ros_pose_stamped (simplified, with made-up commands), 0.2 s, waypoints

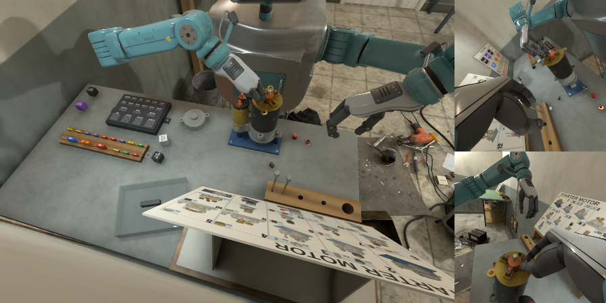R 410 39 238, -30 41 -86, 72 69 7, 0, tips 17 38 124, 16 56 126, 6 45 63. L 496 249 262, 0 0 -100, -24 97 0, 36, tips 15 -21 124, 24 -72 125, 6 -72 125. Base. Camera 847 83 668, -49 -16 -85, -26 97 -4
right_pose: {position: {x: 0.4099, y: 0.0393, z: 0.2376}, orientation: {x: -0.371, y: -0.891, z: -0.135, w: 0.225}}
right_gripper: {position: 0.0000}
right_thumb: {thumb_x: 0.0173, thumb_y: 0.0378, thumb_z: 0.1243}
right_index: {index_x: 0.0162, index_y: 0.0556, index_z: 0.1256}
right_middle: {middle_x: 0.0063, middle_y: 0.0446, middle_z: 0.0631}
left_pose: {position: {x: 0.4956, y: 0.2493, z: 0.2625}, orientation: {x: -0.120, y: 0.993, z: 0.002, w: 0.001}}
left_gripper: {position: 0.0362}
left_thumb: {thumb_x: 0.0154, thumb_y: -0.0211, thumb_z: 0.1241}
left_index: {index_x: 0.0236, index_y: -0.0725, index_z: 0.1255}
left_middle: {middle_x: 0.0065, middle_y: -0.0720, middle_z: 0.1254}
base: {forward: 0.0000, left: 0.0000, turn_left: 0.000}

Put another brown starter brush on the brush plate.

right_pose: {position: {x: 0.4098, y: 0.0394, z: 0.2310}, orientation: {x: -0.371, y: -0.891, z: -0.135, w: 0.225}}
right_thumb: {thumb_x: 0.0205, thumb_y: 0.0596, thumb_z: 0.1154}
right_index: {index_x: 0.0196, index_y: 0.0345, index_z: 0.1164}
right_middle: {middle_x: 0.0063, middle_y: 0.0447, middle_z: 0.0631}
left_pose: {position: {x: 0.4947, y: 0.2496, z: 0.2614}, orientation: {x: -0.123, y: 0.992, z: 0.000, w: 0.001}}
left_gripper: {position: 0.0364}
left_thumb: {thumb_x: 0.0156, thumb_y: -0.0208, thumb_z: 0.1241}
left_index: {index_x: 0.0234, index_y: -0.0724, index_z: 0.1255}
left_middle: {middle_x: 0.0065, middle_y: -0.0722, middle_z: 0.1254}
base: {forward: -0.0007, left: 0.0003, turn_left: 0.000}
